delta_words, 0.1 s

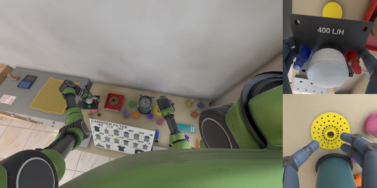R 162 922 344, 0 100 -1, -18 -1 -98, 39, tips 0 -29 146, 12 27 147, -12 27 147. L -407 873 378, 0 100 0, 100 0 -1, 113, tips 0 64 146, 12 -66 147, -12 -66 147. Base. Head -14 63. Camera 984, 0 89 45, 100 0 0

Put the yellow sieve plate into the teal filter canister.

R down 3 tipaway 0 close 1t500501500i500500500m500500500 L up 1 close 15t500454499i500535502m500535502 B500500500 E500500
